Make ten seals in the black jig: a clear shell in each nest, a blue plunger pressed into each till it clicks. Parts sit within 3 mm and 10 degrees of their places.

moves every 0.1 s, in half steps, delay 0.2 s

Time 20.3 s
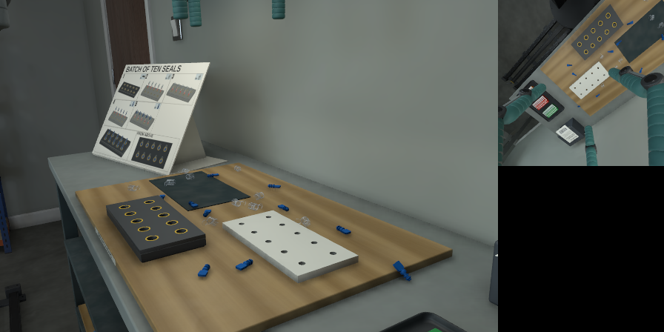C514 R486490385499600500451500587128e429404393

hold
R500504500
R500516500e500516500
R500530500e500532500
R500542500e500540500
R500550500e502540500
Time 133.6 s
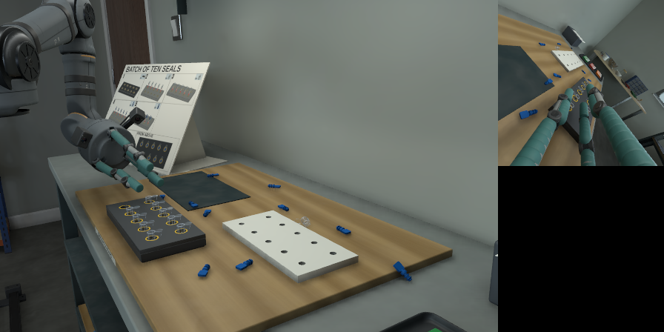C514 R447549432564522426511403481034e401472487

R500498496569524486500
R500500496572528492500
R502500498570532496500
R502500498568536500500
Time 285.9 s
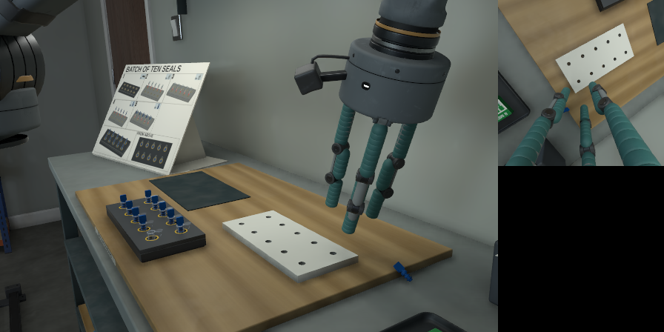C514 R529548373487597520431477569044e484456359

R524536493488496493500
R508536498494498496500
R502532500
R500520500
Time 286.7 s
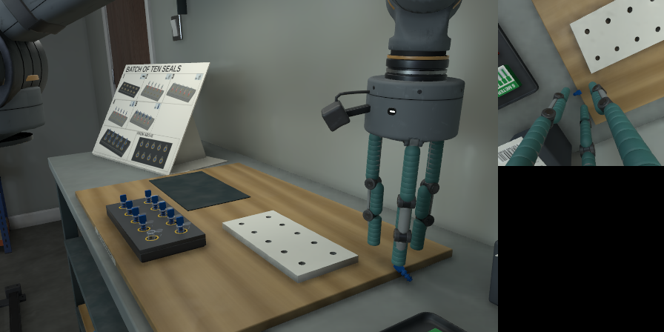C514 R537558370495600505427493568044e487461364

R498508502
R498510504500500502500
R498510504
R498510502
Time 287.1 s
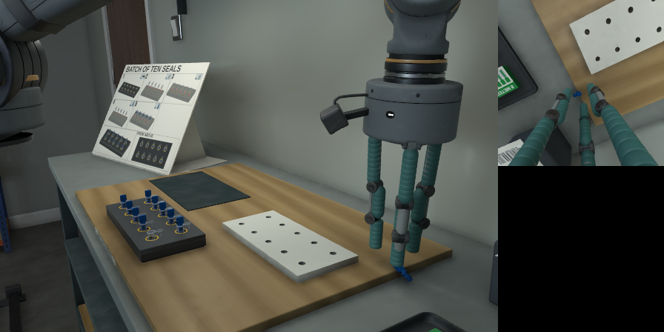C514 R537559371494600505427493568028e487461364

R498510502500502500500
R500512500
R500512500
R500510500
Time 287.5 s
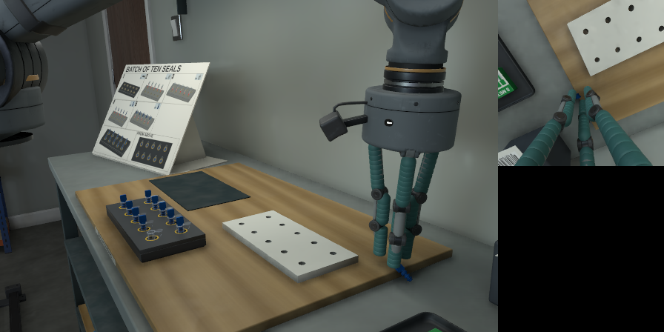C514 R536562371494600505428493568019e488462364

R500508500
hold
hold
R500500500500500500491
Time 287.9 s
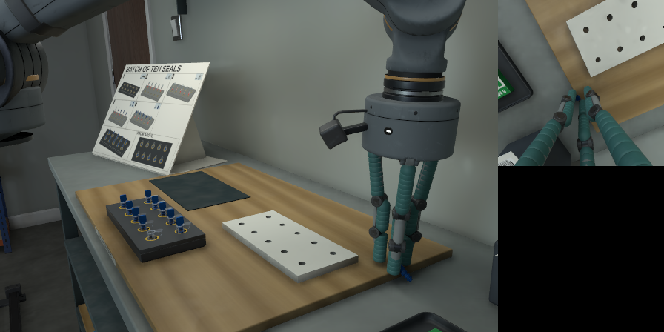C514 R536564371494600505427493568019e488463364

hold
hold
hold
hold
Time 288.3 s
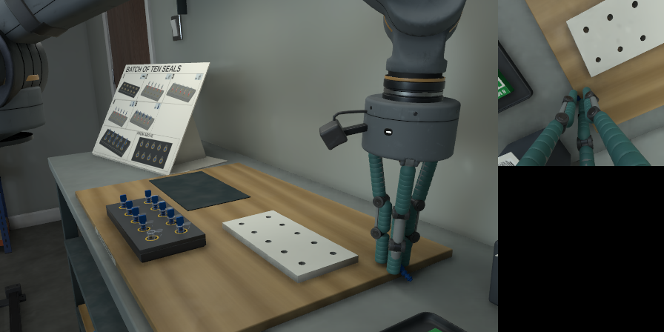C514 R536564371494600505427493568014e488463364

hold
R500486500500500500507
R500472500
R500464500
R496462500500500500490
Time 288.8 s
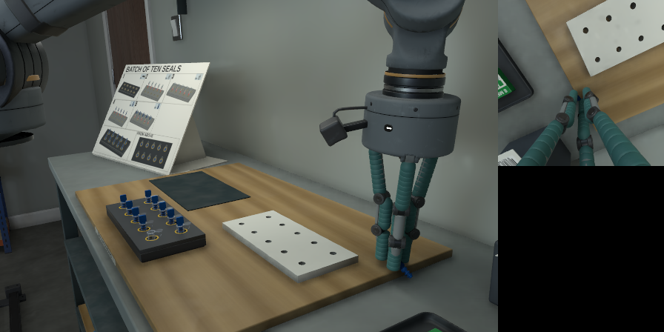C514 R536561371494600505427493568014e487462364

R486454503500502502500
R470446508500506502500
R437454516500510502500
R407468523502512504504
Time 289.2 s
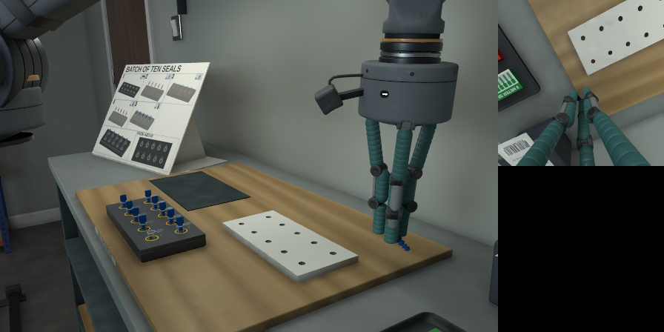C514 R533550372494600505429493570013e482455364

R387482529513512511500
R379492527523512519500
R379496525534512526500
R379496525542512532500
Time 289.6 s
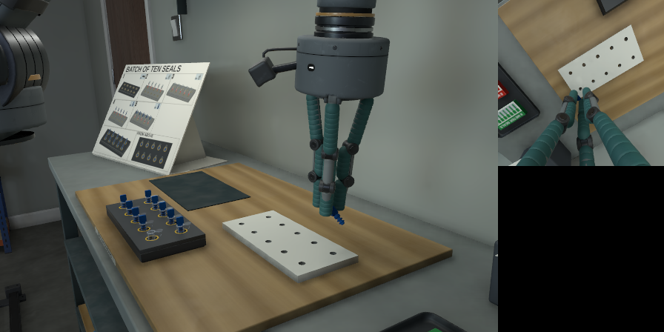C514 R510546377490598514436483575013e468441364

R377496527544512533500
R379496527544512533500
R379496527544510533500
R383496527542508532500
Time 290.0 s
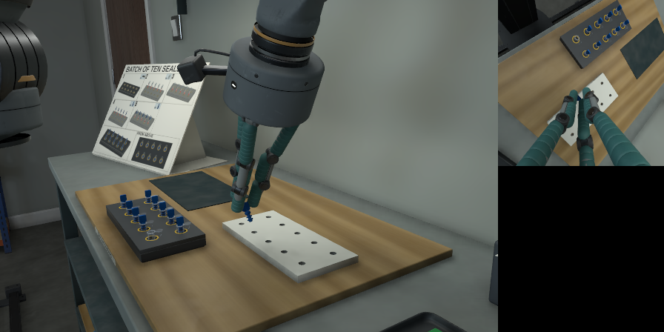C514 R483545383471585544451447570013e464438354

R399498522540504530500
R417502519537502524500
R447510511525500517500
R472518506515500509500
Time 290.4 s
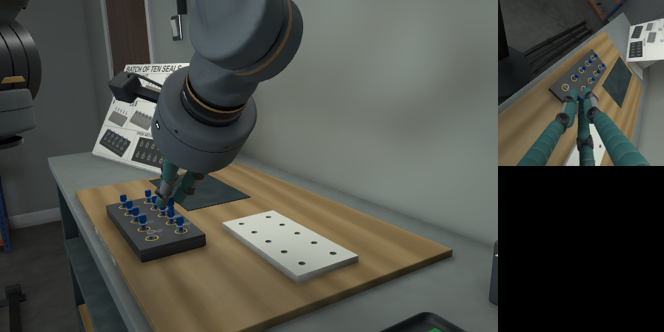C514 R461544388458561568468421552013e471444343

R488520503
R498518500
R500510500
R500504500
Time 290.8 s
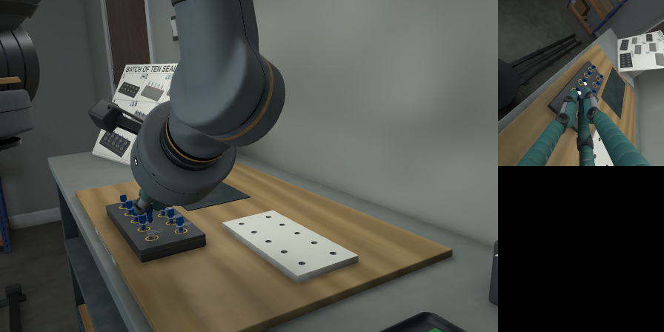C514 R457548389456554571471416546013e477450339

hold
hold
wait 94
R500506500
R498512500
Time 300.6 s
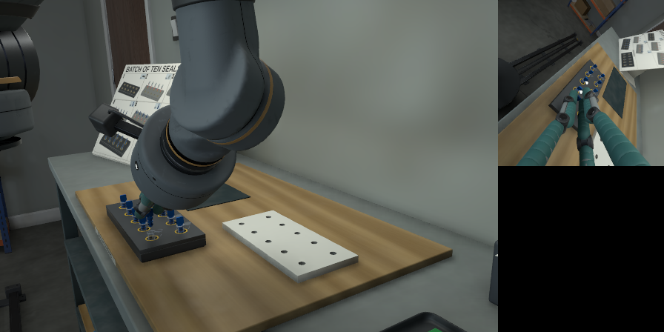C514 R457548389456555571471416546013e477450339

R500512500
R500510500500500500490
R500510500
R500510500
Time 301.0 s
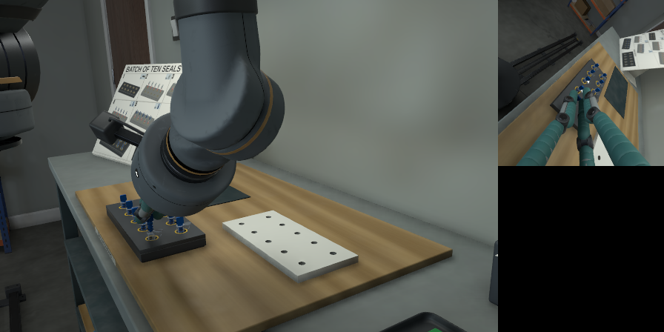C514 R457551389456554571471416546013e479452339

R500510500
R500512500
R500512500
R502512500
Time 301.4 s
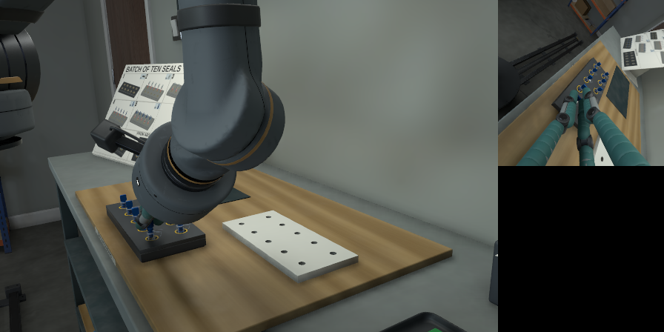C514 R457553389456554571471416546013e480455338

R500512498498500500500
R500516498
hold
hold
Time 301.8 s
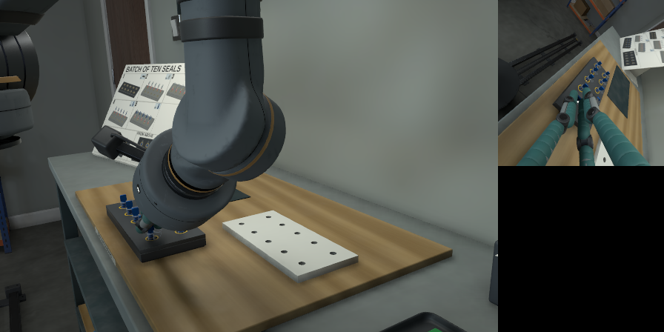C514 R457554389456553572472415545012e481456337

R500506500
R500498500496496498504
R500498502498490498500
R500498502500486500500
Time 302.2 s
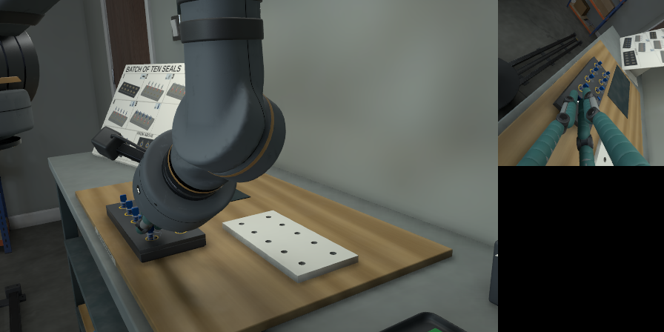C514 R457554389455554571471416546013e481455338

R500498500500490500500
R500500500500496500510
hold
hold
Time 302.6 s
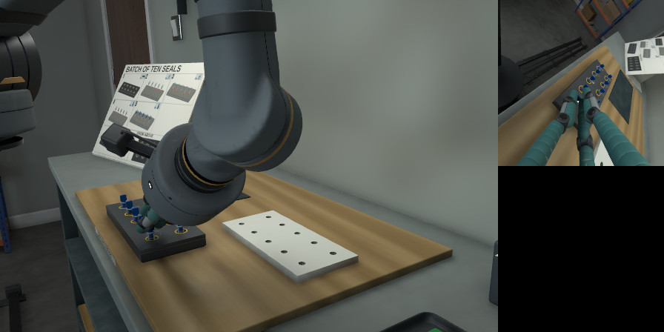C514 R457554389450555568468416544017e482455341

hold
hold
R500500500500500500490
hold
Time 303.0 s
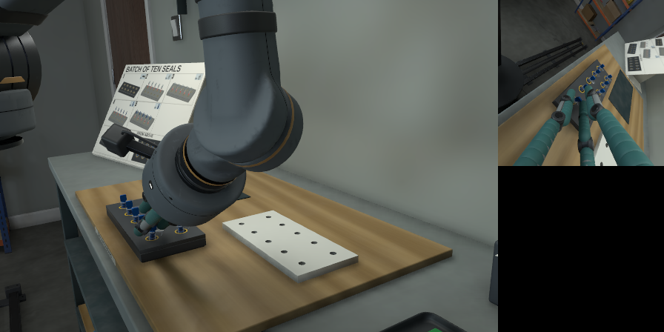C514 R457554389450554568468416544023e482456341

hold
hold
R500500500500500500504
hold
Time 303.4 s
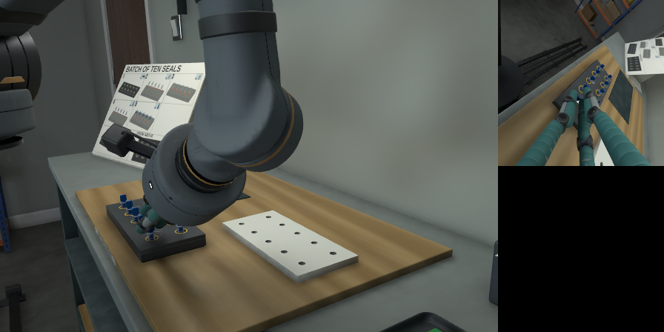C514 R457554389450554568468416544014e482456341

hold
hold
R500498500
R500486500
R500472500
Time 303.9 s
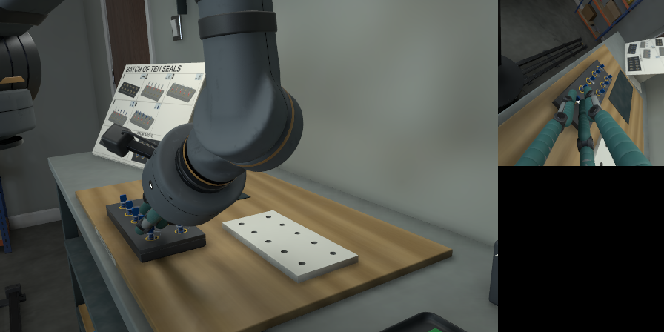C514 R457554389450554568468416544018e482455341

R504470498
R512472495500502502538
R537474490502506502500
R565474484502508502500
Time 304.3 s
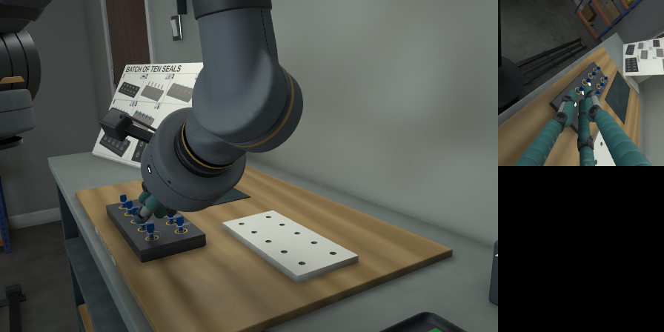C514 R458548389451555568468416544018e478450342

R589472479504510502500
R595470478506512502500
R573480482504510502500
R545494489502508502500
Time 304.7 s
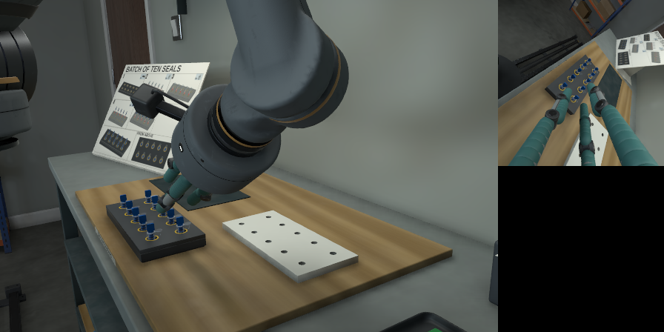C514 R473542385454553571472415545045e478452338

R522504497
R508508500
hold
R500502500
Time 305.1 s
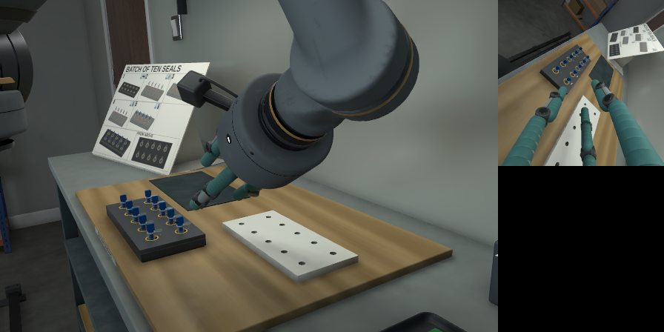C514 R482541383457552574475414545056e481455336

hold
hold
hold
hold
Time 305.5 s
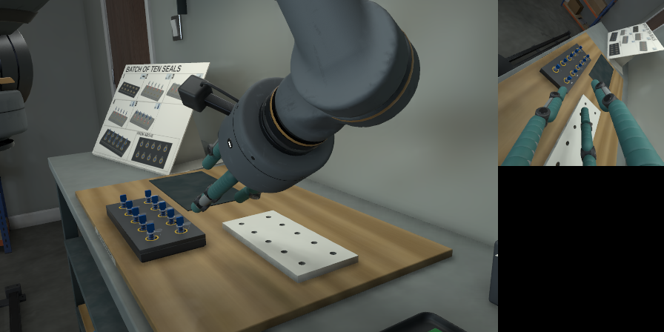C514 R482541383457552574475414545056e481455336

hold
hold
hold
hold
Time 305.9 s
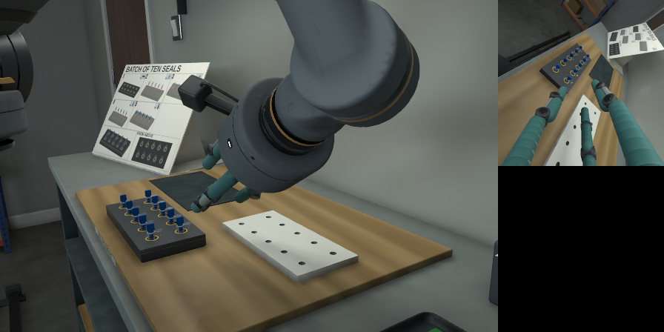C514 R482541383457552574475414545056e480455336

hold
hold
hold
hold
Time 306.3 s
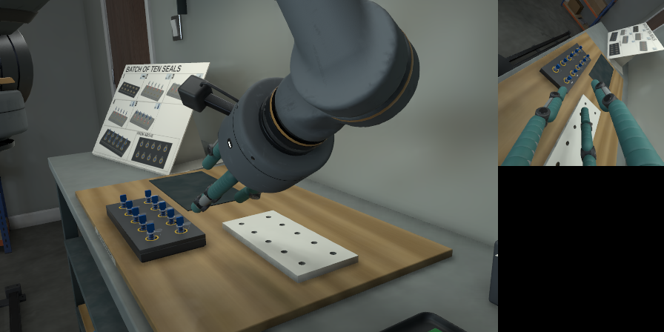C514 R482541383457552574475414545056e480455336

done
